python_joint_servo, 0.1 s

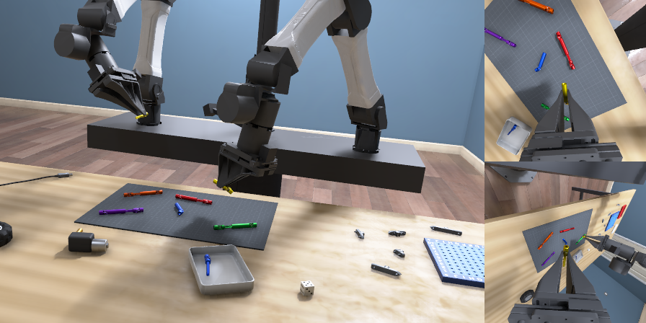R joints -10 -11 134 47 47 0, 275 -221 168, 25 65 -72, 2 74 67, 8. L joints 32 34 98 41 81 98, 384 12 65, 2 -21 -98, -91 41 -11, 8. Camera 1239 241 361, -94 -21 -27, -24 97 7
right.servo_j([-0.181, -0.193, 2.347, 0.816, 0.822, 0.004])
right.gripper.move(0.008)
left.servo_j([0.562, 0.595, 1.704, 0.709, 1.406, 1.713])
left.gripper.move(0.008)

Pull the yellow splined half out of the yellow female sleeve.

right.gripper.move(0.000)
left.servo_j([0.585, 0.639, 1.671, 0.773, 1.510, 1.900])
left.gripper.move(0.000)
